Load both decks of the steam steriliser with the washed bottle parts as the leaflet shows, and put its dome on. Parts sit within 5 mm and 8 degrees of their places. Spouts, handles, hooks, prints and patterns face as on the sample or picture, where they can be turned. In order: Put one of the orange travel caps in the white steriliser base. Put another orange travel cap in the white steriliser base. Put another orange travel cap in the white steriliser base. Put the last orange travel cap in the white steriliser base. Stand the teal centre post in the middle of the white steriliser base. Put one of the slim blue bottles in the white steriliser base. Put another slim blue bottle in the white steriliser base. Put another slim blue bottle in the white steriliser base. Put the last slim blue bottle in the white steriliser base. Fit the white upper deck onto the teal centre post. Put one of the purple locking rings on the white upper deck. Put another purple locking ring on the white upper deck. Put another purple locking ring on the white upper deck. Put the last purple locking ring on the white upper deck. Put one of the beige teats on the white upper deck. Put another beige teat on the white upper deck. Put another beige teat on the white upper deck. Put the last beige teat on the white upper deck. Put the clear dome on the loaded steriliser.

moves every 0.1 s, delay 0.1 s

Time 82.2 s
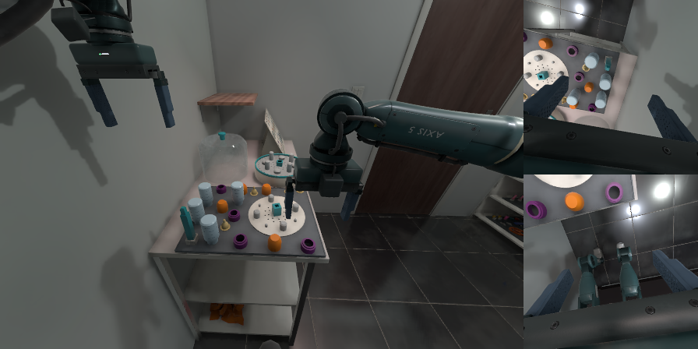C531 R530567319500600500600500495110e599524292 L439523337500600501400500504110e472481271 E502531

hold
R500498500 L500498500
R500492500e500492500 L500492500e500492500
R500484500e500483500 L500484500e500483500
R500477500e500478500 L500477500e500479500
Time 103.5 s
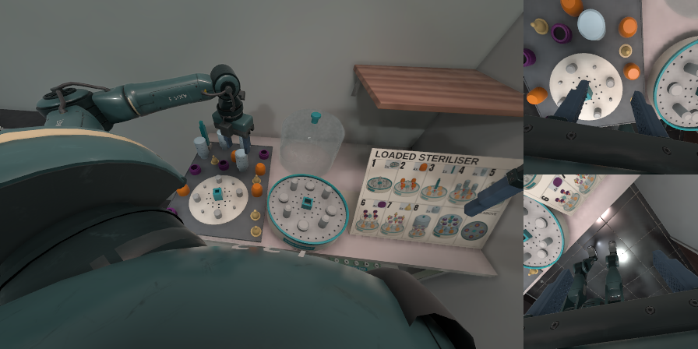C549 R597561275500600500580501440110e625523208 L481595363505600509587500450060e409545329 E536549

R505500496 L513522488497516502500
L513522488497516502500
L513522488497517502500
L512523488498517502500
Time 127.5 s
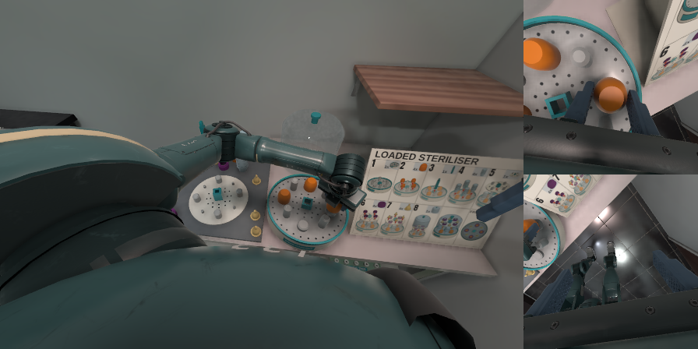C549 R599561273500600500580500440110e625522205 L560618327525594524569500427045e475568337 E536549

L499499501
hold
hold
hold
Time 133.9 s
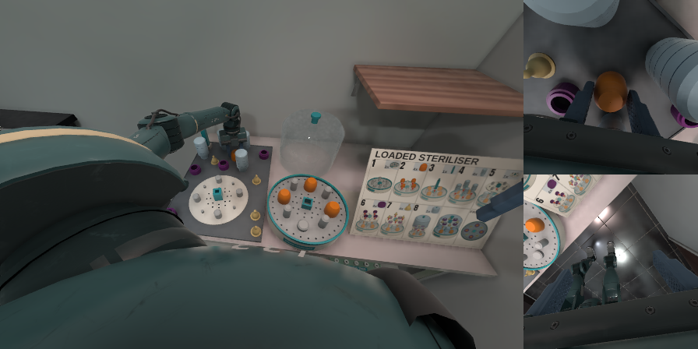C549 R599561273500600500580500440110e625522205 L469637405500600501596500526045e439563339 E536549

L502456499500501500500
L504449497500503500500
L507447495500504500500
L511448492500506500500
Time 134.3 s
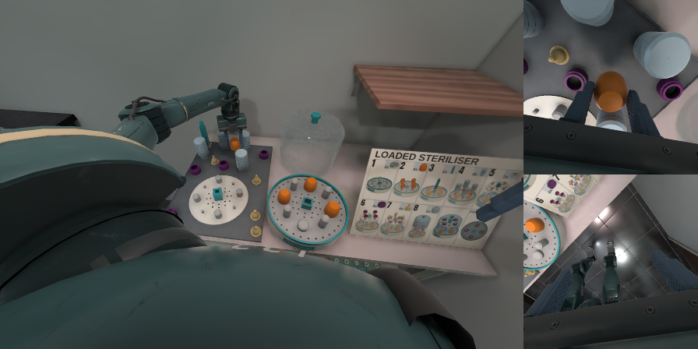C549 R599561273500600500580500440110e625522205 L470617404500600501597500524045e433556339 E536549

L514451489499507500500
L520454484499507500500
L525460479499507500500
L532470473500507500500
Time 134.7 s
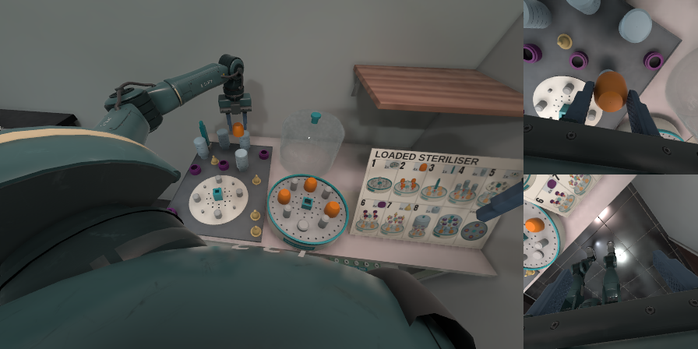C549 R599561273500600500580500440110e625522205 L477596398500600501599500514045e430549340 E536549

L537479469500507500500
L539489466499507500500
L539497465499507500500
L537502463499507500500
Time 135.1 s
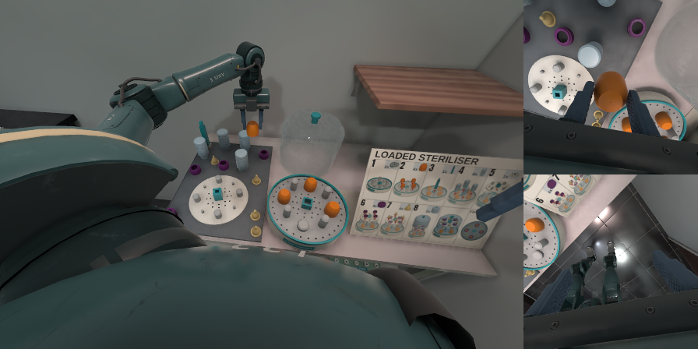C549 R599561273500600500580500440110e625522205 L493588384499600501600501503045e433548341 E536549

L536505461500507499500e512504503
L533507460500507499500e513504503
L532509458499507500500e516505503
L529512456499507500500e516508502
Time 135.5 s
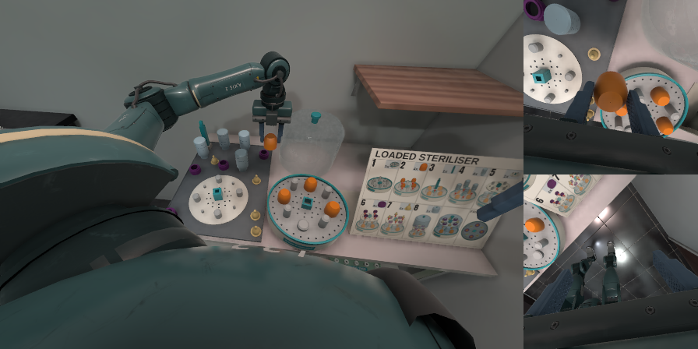C549 R599561273500600500580500440110e625522205 L509591367500600501600500492045e438549342 E536549

L525513456500507500500
L523515455500508500500
L521517454499508500500
L519519453499507500500
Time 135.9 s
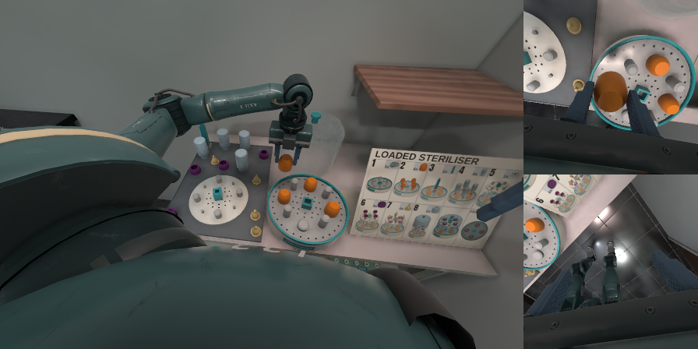C549 R599561273500600500580500440110e625522205 L520597347499600501598501481045e445554343 E536549

L517519454500505499500
L516520454500504499500
L516521454500504500500
L515524457
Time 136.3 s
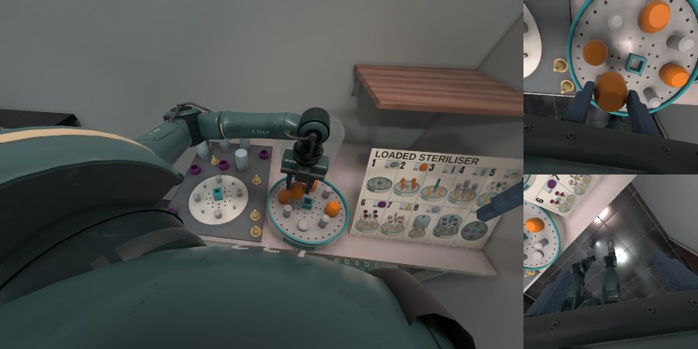C549 R599561273500600500580500440110e625522205 L528606327500600502596500473045e454560342 E536549

L513526463
L509524475
L504519488
L501510497
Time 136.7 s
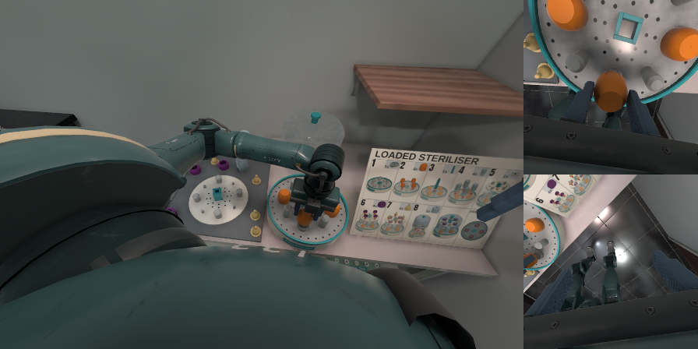C549 R599561273500600500580500440110e625522205 L533617313500600502596501472045e463568339 E536549

hold
hold
hold
L500509500
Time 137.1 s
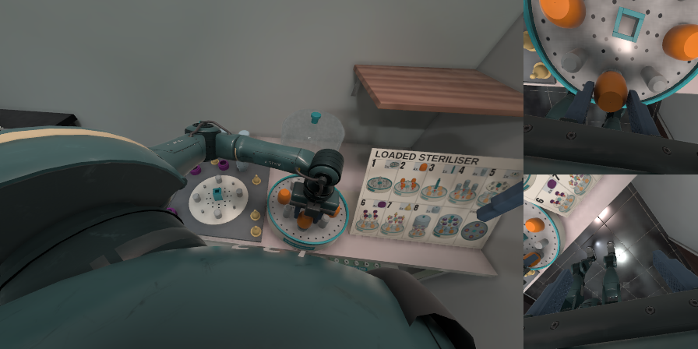C549 R599561273500600500580500440110e625522205 L533618313500600501596500472045e463569338 E536549

L501517500499500500500
L501519500
L501516500
L500510500
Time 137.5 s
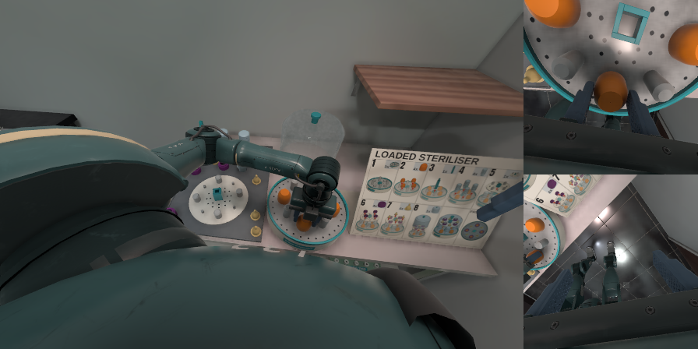C549 R599561273500600500580500440110e625522205 L533625313500600501596500472045e463571337 E536549

hold
hold
hold
L500500500500500500510
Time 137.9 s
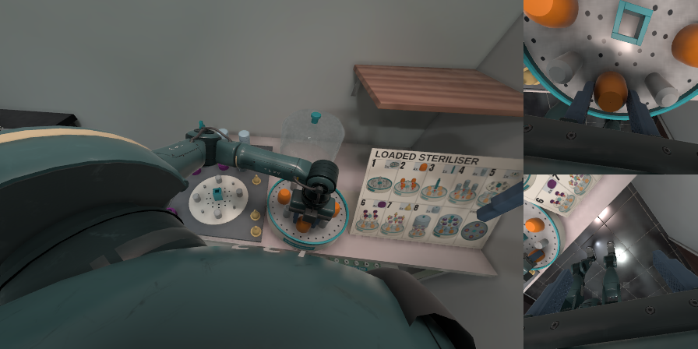C549 R599561273500600500580500440110e625522205 L533626313500600501596500472045e462572337 E536549

L500500500500500500509
hold
hold
L500495500
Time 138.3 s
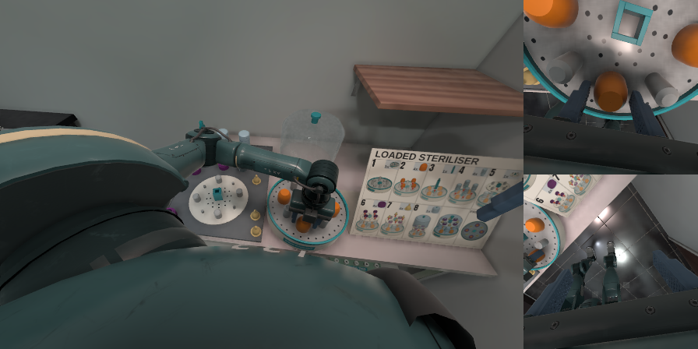C549 R599561273500600500580500440110e625522205 L533626313500600501596500472054e462572337 E536549

L500487500
L496478505
L488469514
L479469523501500500500
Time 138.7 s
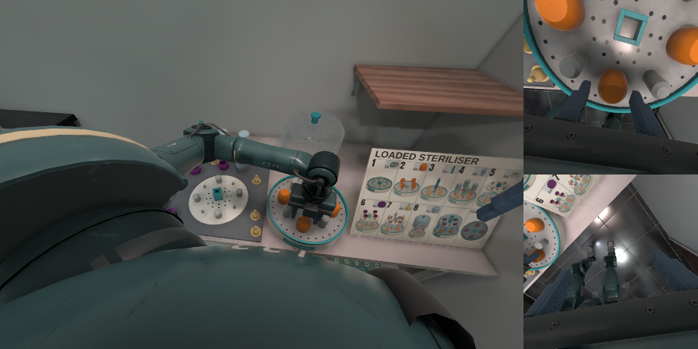C549 R599561273500600500580500440110e625522205 L532619315500600501596500472054e462570338 E536549

L471477532502499500500
L467485538503499499500
L465491541504498499500
L464494541504498499500
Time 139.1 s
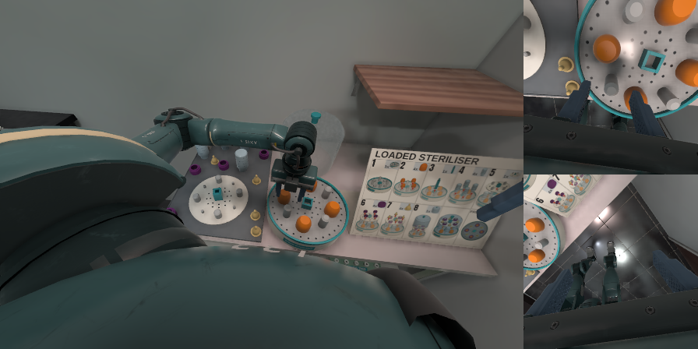C549 R599561273500600500580500440110e625522205 L519610329501600504596500473054e447562341 E536549

L464496540504498499500
L464496541504498499500
L464496541504498499500
L464497541505498499500
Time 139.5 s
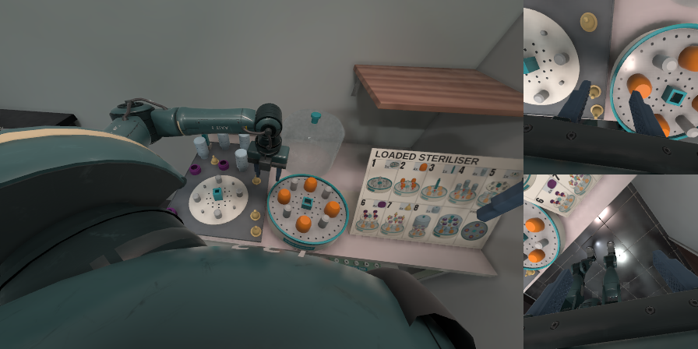C549 R599561273500600500580500440110e625522205 L503608347503599510597500476054e429556338 E536549

L465497540505498499500
L464496542505497499500
L464496541504497499500
L464496542505498499500
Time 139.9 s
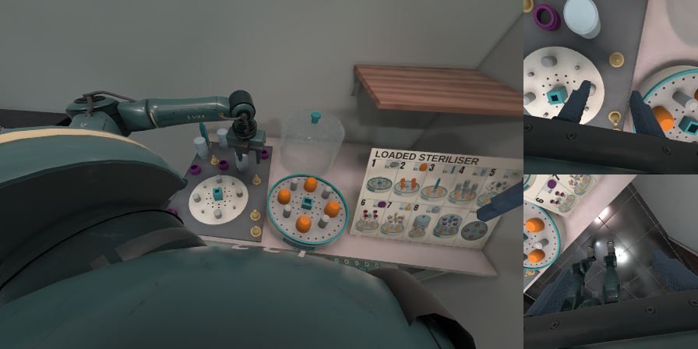C549 R599561273500600500580500440110e625522205 L487606365504598517598500480054e415550332 E536549

L464497541505498500500
L464497541505498500500
L465496541505498499500
L464496541505498499500
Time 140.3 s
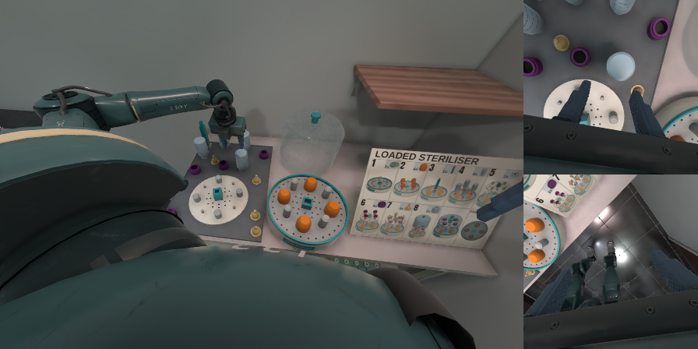C549 R599561273500600500580500440110e625522205 L471604383504597524599500483054e408546328 E536549

L463496541505497499500
L464496541505497499500
L464496542504498499500
L464496541504499500500e504498504
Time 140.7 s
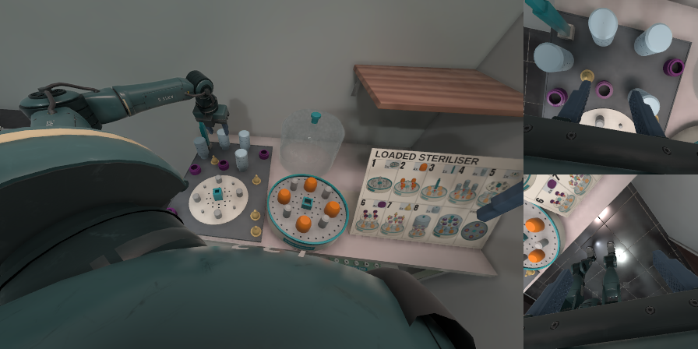C549 R599561273500600500580500440110e625522205 L455602401505595531599499487054e405544326 E536549

L464496541503499500500
L465495540502499500500
L466496539502499500500
L471497533
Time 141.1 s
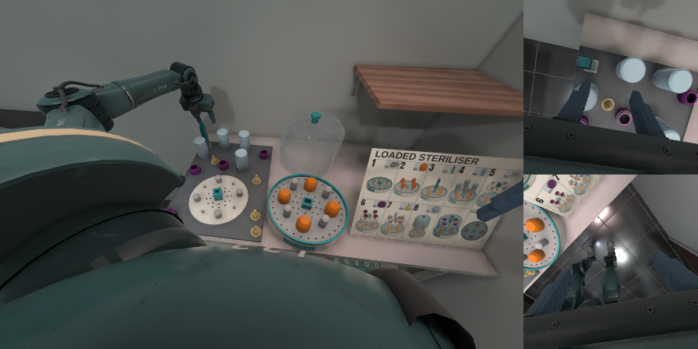C549 R599561273500600500580500440110e625522205 L439601419505594534599499488054e409545329 E536549

L480498523
L489499513
hold
L500499501
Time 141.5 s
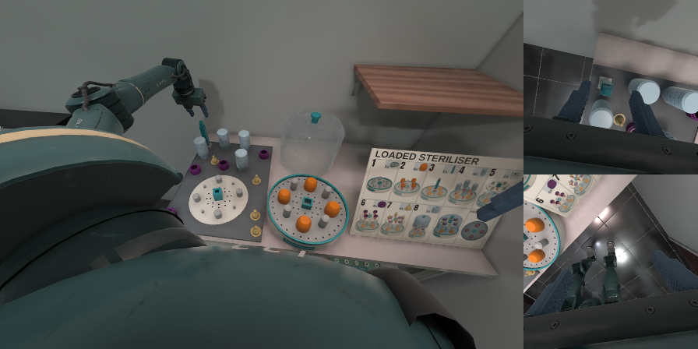C549 R599561273500600500580500440110e625522205 L431600427505594534599499488054e417546334 E536549

hold
hold
L500510499500500500481
L499521498
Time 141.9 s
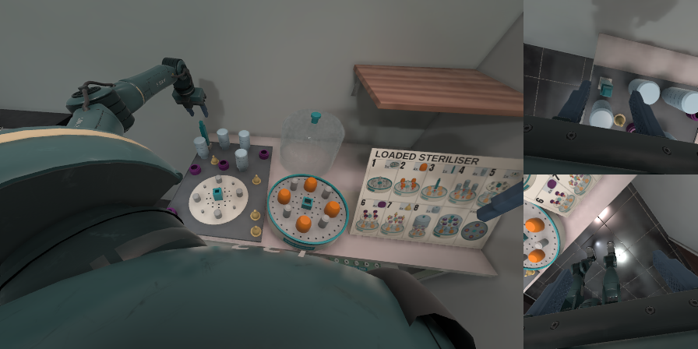C549 R599561273500600500580500440110e625522205 L431600427504594535599500488054e417546334 E536549

L499534499
L499541500
L500535500
L500522500
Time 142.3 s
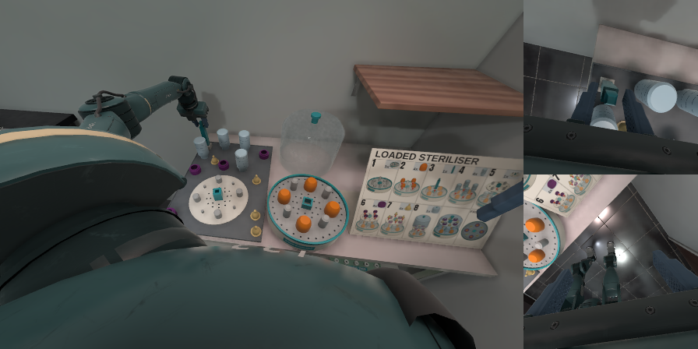C549 R599561273500600500580500440110e625522205 L430615427504594534599500488035e419551334 E536549

L500509499
L500503499
hold
hold
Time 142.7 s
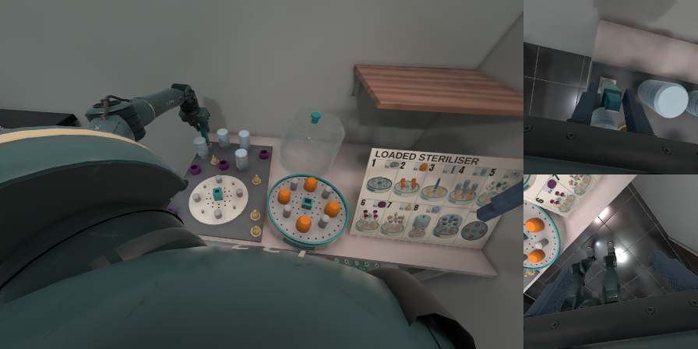C549 R599561273500600500580500440110e625522205 L430619427504594535599500488035e420553335 E536549

L500499500500500501500
hold
L499500500
L499500500501500500500
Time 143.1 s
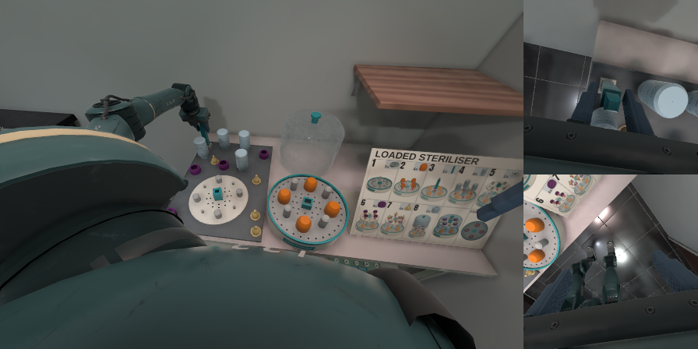C549 R599561273500600500580500440110e625522205 L430619427504594535599501488035e420553335 E536549

hold
hold
L500500500500500500476
hold
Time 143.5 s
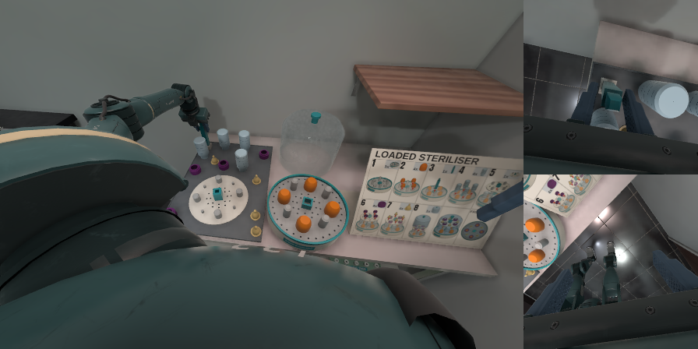C549 R599561273500600500580500440110e625522205 L430619427504593535599501488035e420553334 E536549

hold
hold
hold
hold
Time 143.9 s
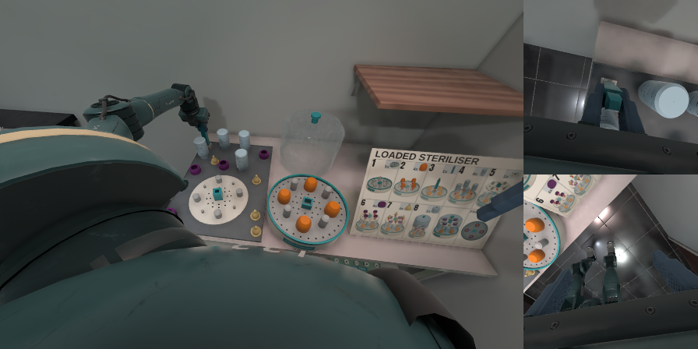C549 R599561273500600500580500440110e625522205 L430619427504593535599501488020e420553334 E536549

hold
L500496500
L500491500
L500488501
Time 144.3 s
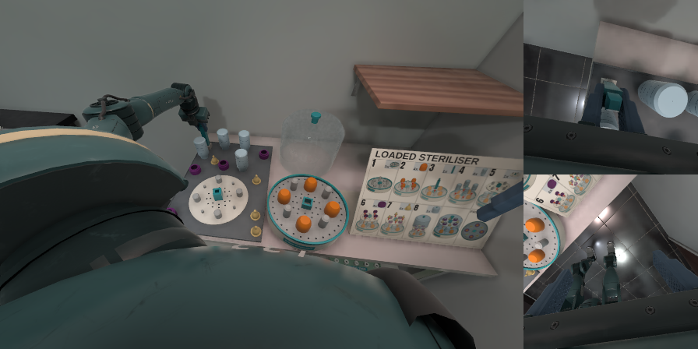C549 R599561273500600500580500440110e625522205 L430617427504593535599501488020e419553334 E536549

L500487500
L500488500
L500490500
L500494500
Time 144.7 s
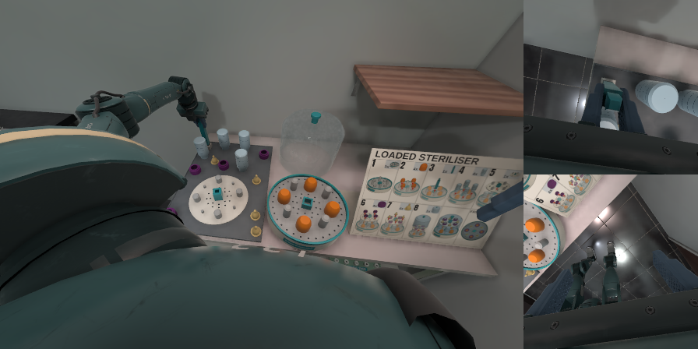C549 R599561273500600500580500440110e625522205 L430612427504593535599501488020e418551334 E536549

L500498500
hold
hold
hold
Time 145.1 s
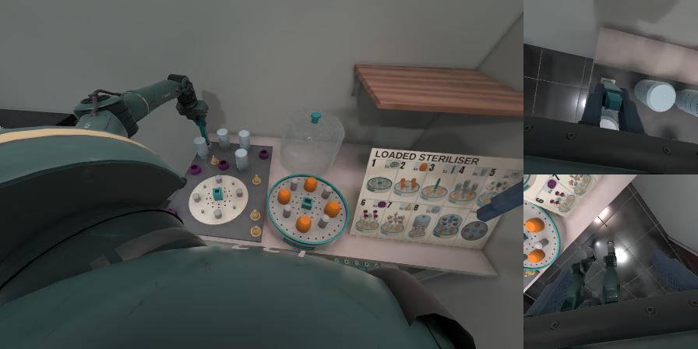C549 R599561273500600500580500440110e625522205 L430611427504593535599501488020e418550334 E536549

hold
hold
L500501500
hold
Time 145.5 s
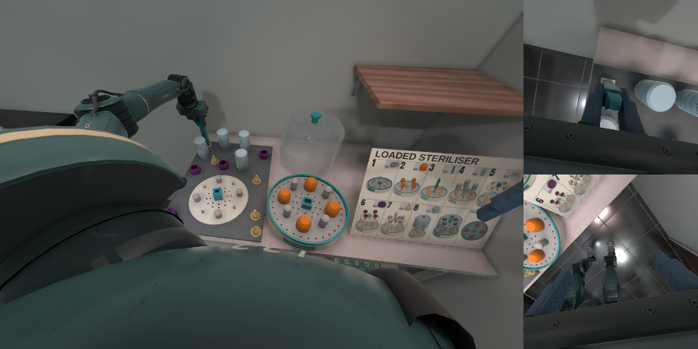C549 R599561273500600500580500440110e625522205 L430611427504593535599501488020e418550334 E536549

hold
hold
L501491500
L502481499
